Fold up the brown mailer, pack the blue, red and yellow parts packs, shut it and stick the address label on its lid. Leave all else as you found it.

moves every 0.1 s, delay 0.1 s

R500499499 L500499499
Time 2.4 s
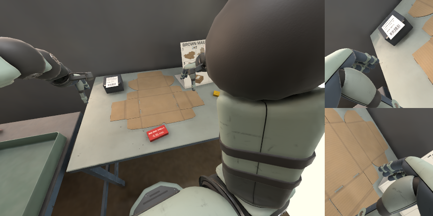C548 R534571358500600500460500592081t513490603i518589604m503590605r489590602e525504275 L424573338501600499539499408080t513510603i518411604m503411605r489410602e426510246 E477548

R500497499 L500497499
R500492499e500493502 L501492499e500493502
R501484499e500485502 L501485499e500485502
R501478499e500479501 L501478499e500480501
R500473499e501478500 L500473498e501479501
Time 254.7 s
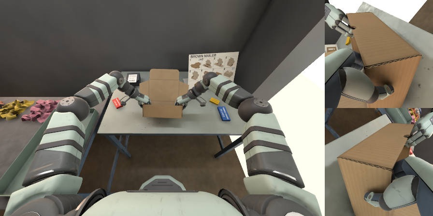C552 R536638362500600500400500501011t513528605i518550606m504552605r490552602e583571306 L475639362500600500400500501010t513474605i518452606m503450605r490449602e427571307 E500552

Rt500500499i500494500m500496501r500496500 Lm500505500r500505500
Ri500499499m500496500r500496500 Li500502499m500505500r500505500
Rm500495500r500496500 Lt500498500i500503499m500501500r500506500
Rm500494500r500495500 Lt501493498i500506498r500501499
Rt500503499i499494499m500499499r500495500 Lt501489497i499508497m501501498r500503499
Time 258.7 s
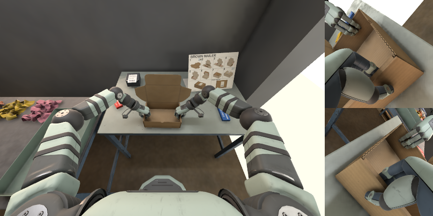C552 R535653354499600500400499497006t513529604i518547606m503547605r489546602e588581303 L475655353500600500400500497006t513474604i518457606m504455604r490455602e418582303 E500552

R501501501500499500500 Lm499500501r500502499
R501500499
hold
Rt500506498i499493498r500499500 Lt501493498i499505498r500501499
Rt500502499i500498499m500499500 Lt500498500i500502500r500501500
Rt500499500i500501500m500501500r500501500 Lt500501500i500499500m501500500r500500501
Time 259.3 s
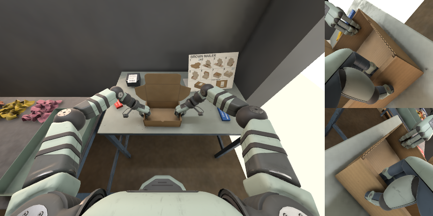C552 R535653356500600501400500496006t513529604i518547606m503547606r490546602e585580305 L475655355500600500400500496006t513474604i518457606m503454606r490455602e419582303 E500552

Lm500499500r500499500
Rt500499500i500501500m500501500r500501500 Lt500501500m500498500
Rt500499500m500501500r500501500 L500500499t500501500i500499501r500499499
Rt500497500i500503500m500504500r500503500 L500499499t500503500i500497501m500497500r500497500
Rt500493500i500508499m500508500r500507500 Lt500506500i500492500m500492500r500490500
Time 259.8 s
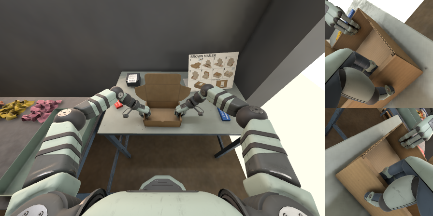C552 R535653356500600500400500496009t513527604i518549606m503549606r490548602e585580304 L475655354500600500400500496010t513476605i518454606m503453606r490453602e419583303 E500552

Rt500491500i500513498m500510499r500508499 Lt500508500i499488499m500489500r500487500
Rt500491500i500510499m500509500r500511500 Lt500508500i499486500m500489500r500491500
Rt500495500 Lt500505500i500490499r500493500
Rt500499500i500501500 Lt500502500r500497500
Lt500499500i500499499
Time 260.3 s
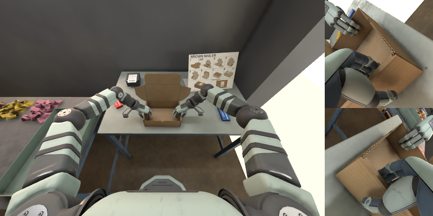C552 R535653356500600500400500496031t513517604i518561605m503560605r490559602e585580304 L475655354500600500400500496032t512485605i518440606m503440606r490441602e419582303 E500552

Lt500498500
Lt500497500
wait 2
R500485499 L500485499
R500471498 L500471498
R501464497e504485500 L499463496e494486500
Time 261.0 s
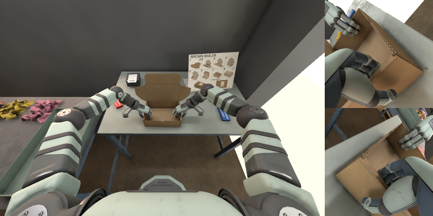C552 R535651356500600500400500496031t513518604i518561605m503561606r490561602e586579304 L475653354500600500400500496030t513482605i518439605m503439606r490439602e419581302 E500552

R503465494e506487499 L497465494
R506467490 L495466491
R507470488 L493470488
R505481491 L495481491
R502493495
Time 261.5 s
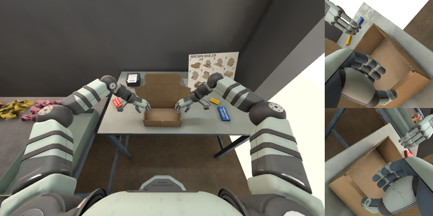C552 R537634353500600501400500496031t513518604i518561605m503561606r490561602e592572302 L473635352500600500400500496030t513482605i518439605m503439606r490439602e412574300 E500552

hold
hold
hold
hold
L500499497
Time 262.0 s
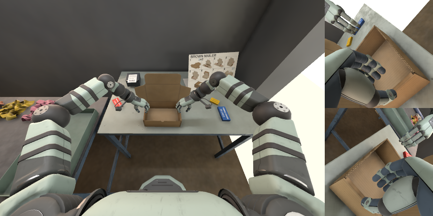C552 R538632352500600500400500496031t513518604i518561605m503561606r490561602e593571301 L473634351500600500400500496030t513482605i518439605m503439606r490439602e412573300 E500552

R500499499 L500499497
hold
L500499499
hold
hold
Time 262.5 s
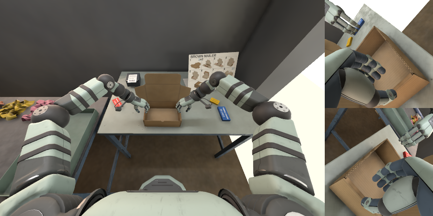C552 R538632352500600500400500496031t513518604i518561605m503561606r490561602e593571301 L473634351500600500400500496030t513482605i518439605m503439606r490439602e411573299 E500552

R505499484501503506500 L493499484501497494500
R510499469501507513500 L487498470502495487500
R513498461502508516500 L483497462503494484500
R512497461503508516500 L484497462503494484500
R512499463502508516500e537520451 L484499464503494485500
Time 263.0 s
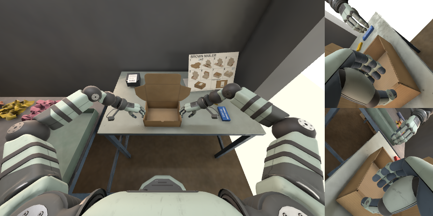C552 R541632341483598504402483504031t513518604i518561605m503561606r490561602e608577290 L468633339517598504402518489030t513482605i518439605m503439606r490439602e397578288 E500552

R512501464501508517500 L484499466503494485500
R512501464501507517500 L484499466503495484500
R512500463502507516500 L484499464503495484500
R512499463502507516500 L484499463503495484500
R512500463502508516500 L485499464502494484500
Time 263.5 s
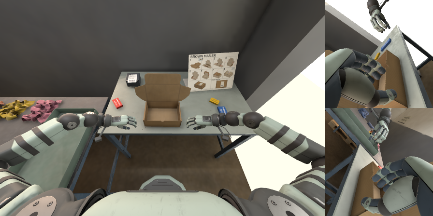C552 R546632322456589512412455516031t513518604i518561605m503561606r490561602e626582262 L461632321543589512413545481030t513482605i518439605m503439606r490439602e381580261 E500552

R512500464502508516500 L485500465502494484500
R511500467502507516500 L486500467503495485500
R507500479501505510500 L491500479502497491500
hold
R500500500500500501500 L500500500500500499500
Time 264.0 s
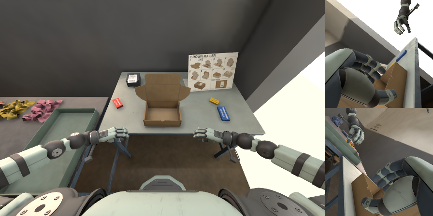C552 R551631308439577520427436524031t513518604i518561605m503561606r490561602e631575244 L455631308561577520427564476030t513482605i518439605m503439606r490439602e377573243 E500552

hold
hold
B501500500
B507500500
B518500499
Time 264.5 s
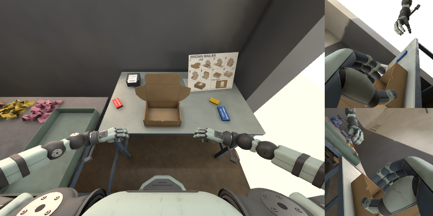C552 R551631308439576520427435524031t513518604i518561605m503561606r490561602e631575244 L455631307561577520427564476030t513482605i518439605m503439606r490439602e377573243 E500552

B531500499
B542499498
B550499498
B554499498
B553499498
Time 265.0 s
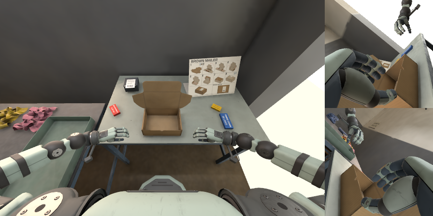C552 R551631308439576520427436524031t513518604i518561605m503561606r490561602e631575241 L455631308561577520427564476030t513482605i518439605m503439606r490439602e377573240 E500552

B548499498
B539500498
B528500499
B516500500
hold
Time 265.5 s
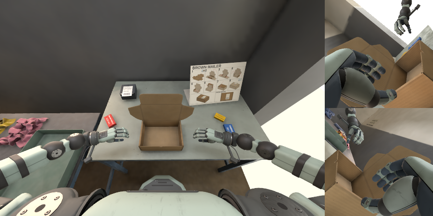C552 R551631307439577520427436524031t513518604i518561605m503561606r490561602e631574241 L455631306561577519427564476030t513482605i518439605m503439606r490439602e377573240 E500552

hold
hold
hold
hold
hold
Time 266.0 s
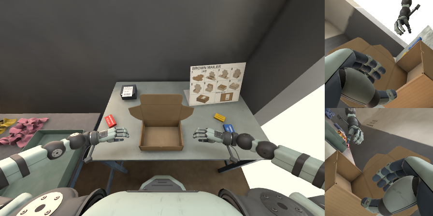C552 R551631308439576520427436524031t513518604i518561605m503561606r490561602e631575244 L455631307561577520427564476030t513482605i518439605m503439606r490439602e377573243 E500552

hold
hold
R520504505499497493500t500498500i500502500m500502499r500502500
R541510512498494487500t500495500i500505500m500505499r500506500
R551511516498493485500t500491500i500508500m500508500r500509500
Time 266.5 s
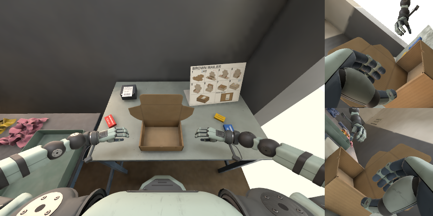C552 R557633309443581517423441522032t513517604i518562605m503562605r490562602e631574244 L455631307561577520427564476030t513482605i518439605m503439606r490439602e377573243 E500552

R551511516498493484500t500489500i500510500m500510500r500510500
R550510515498494483500t500488500i500511500m500511500r500511500
R550511515498494483500t500488500i500511500m500512500r500511500
R550511515497493484500t500488500i500510500m500512500r500511500
R547510514497493485500i500508500r500508500
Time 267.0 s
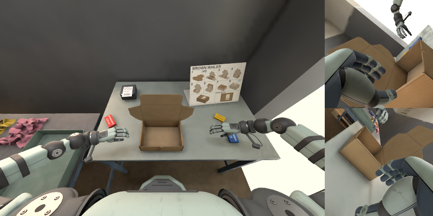C552 R584639317467594509407466515065t513501604i518578605m503578605r490578603e630575250 L455631307561577520427564476030t513482605i518439605m503439606r490439602e377573243 E500552

R535507510498494488500
R522504505499496491500
R515503503499497494500
R513503503499498495500e495493516
R514503504499498495500e495485515
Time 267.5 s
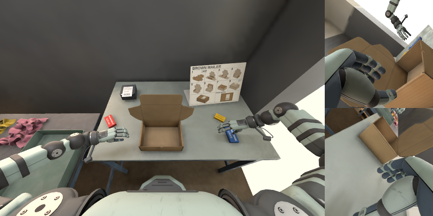C552 R600642321481598504402481508077t512494604i518584605m503584605r490584603e626577263 L455631307561577520427564476030t513482605i518439605m503439606r490439602e376573242 E500552

R515503505499498494500e495480515
R517504505499498494500e493481516
R523505505499497492500e489479519
R528506506499497491500e487482522
R529506507499497491500e486487523
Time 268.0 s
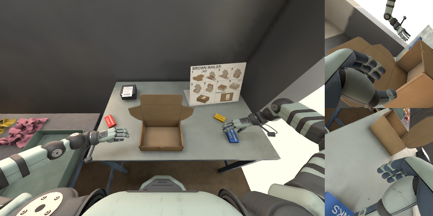C552 R610645325493600501400493504077t512494604i518584605m503584605r490584603e623567271 L455631307561577520427564476030t513482605i518439605m503439606r490439602e376573242 E500552

R519504504499498493500
hold
R501500498
hold
R500501499t500499500i500501500m500501500r500501500
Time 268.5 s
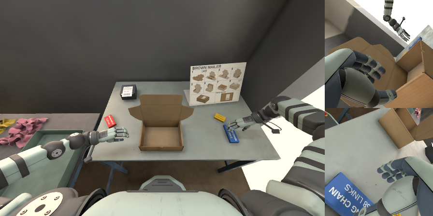C552 R617646326500600500400500501077t512494604i518584605m503584605r490584603e619563277 L455631307561577520427564476030t513482605i518439605m503439606r490439602e376573242 E500552

R503508499t500497500i500503500m500503500r500503500
R506517499
R507522498e496511506
R506523499e496511506
R503523499e497513506
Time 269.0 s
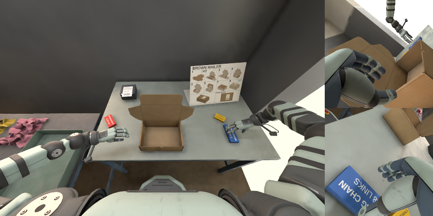C552 R619654326500600500400500501081t512491604i518587605m503587605r490587603e618567279 L455631307561577520427564476030t513482605i518439605m503439606r490439602e376573242 E500552

R501523499e497514505
R500519499e498512504
R500513499e498509503
R500507499
hold
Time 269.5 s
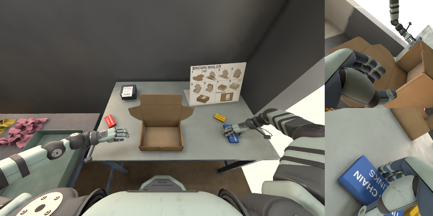C552 R620664326500600500400500501081t512492604i518587605m503587605r490587603e616573281 L455631307561577520427564476030t513482605i518439605m503439606r490439602e376573242 E500552

hold
hold
hold
R499499499
R499499500
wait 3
Rt500503500i499497500m501496500r500498500
Rt500504500i499495500m501495500r500496500
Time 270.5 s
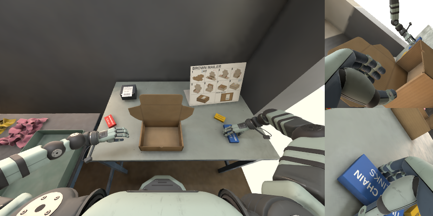C552 R620664326501600500400501501081t512492604i518587605m503587605r490587603e616573281 L455631307561577520427564476030t513482605i518439605m503439606r490439602e376573242 E500552

Rt500504501i500495500m500495500
Ri500495500m500495500r500496500
Ri500495500m500495500r500496500
Ri500495500m500495500r500496500
Rt500496499i500495500m500495500r500496500
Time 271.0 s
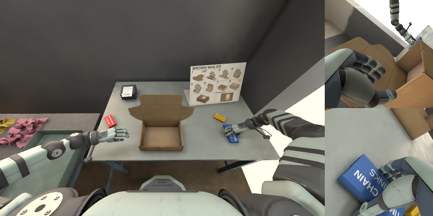C552 R620664326501600500400501501071t513496605i518579605m503579605r490582603e616573281 L455631307561577520427564476030t513482605i518439605m503439606r490439602e376573242 E500552

Rt500495499i500495500m500495500r500496500
Ri500499500m500498500r500496500
Rt500505501i500498500r500494500
Rt500513502i500495500m500499500r500494500
Rt500519503i500491500m500497500
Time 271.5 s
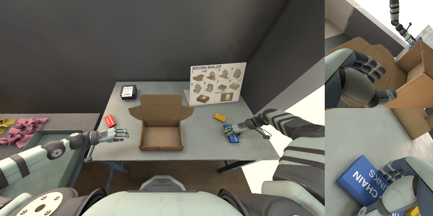C552 R620664326501600500400501501069t513493604i518574605m504575605r490575602e616573281 L455631307561577520427564476030t513482605i518439605m503439606r490439602e376573242 E500552

Rt500516502i500492500m500496500r500498500
Rt501513500i500492500m500494500r500498500
Rr500498500
Ri500491499
Rt500511499r500497499
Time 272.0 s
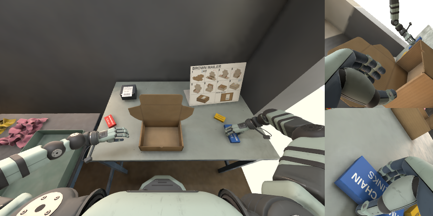C552 R620664326500600500400500501051t513506606i518569605m504570605r490571603e616573281 L455631307561577520427564476030t513482605i518439605m503439606r490439602e376573242 E500552

Ri500491499m500496499
R500498499t500512499
Rt501514499i500491499r500498500
hold
hold
Ri499490499m500496500
R499498499
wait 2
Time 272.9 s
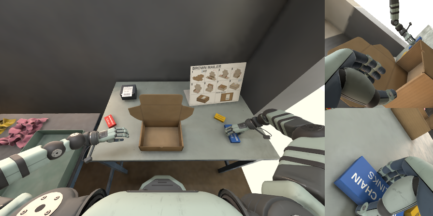C552 R620664326500600500400500501051t513505605i517568605m504569605r490570602e616573281 L455631307561577520427564476030t513482605i518439605m503439606r490439602e376573242 E500552

R499476499
R496456498e507463490
R484451496t499515499r500498500e506456485
R471459493e506462482
R459470491
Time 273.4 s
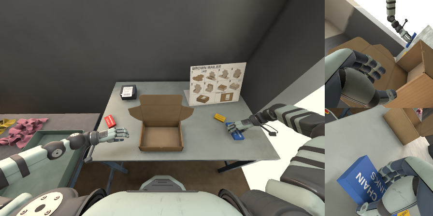C552 R617651326500600500400500501051t513505605i517568605m503569605r490569602e618561277 L455631307561577520427564476030t513482605i518439605m503439606r490439602e376573242 E500552

R453478491
R451484491
R450486491
R449487490
R449486491
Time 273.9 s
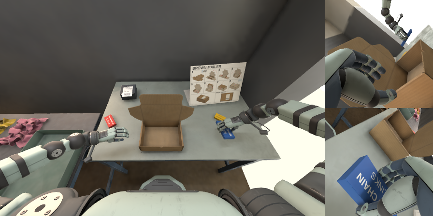C552 R593640322500600500400500501051t513505605i517568605m503569605r490569602e622552268 L455631307561577520427564476030t513482605i518439605m503439606r490439602e376573242 E500552

R449487491e499500502
R449487491
R449489491
R448491493
R448495495
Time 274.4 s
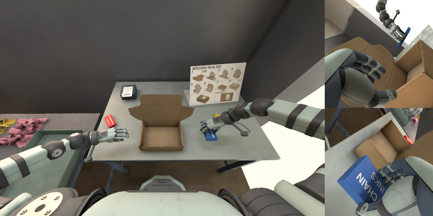C552 R565634318500600500400500501051t513505605i517568605m503569605r490569602e620550270 L455631307561577520427564476030t513482605i518439605m503439606r490439602e376573242 E500552

R447498497501499501500
R447500499
R448501499
R448502500e469501533
R448502500e466503532
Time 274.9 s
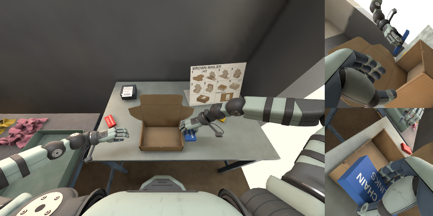C552 R538633317500600500400500500051t513505605i517568605m503569605r490569602e609547285 L455631307561577520427564476030t513482605i518439605m503439606r490439602e377573242 E500552

R448502500e461503531
R448502500e458504529
R448502500
R448502500
R448502500
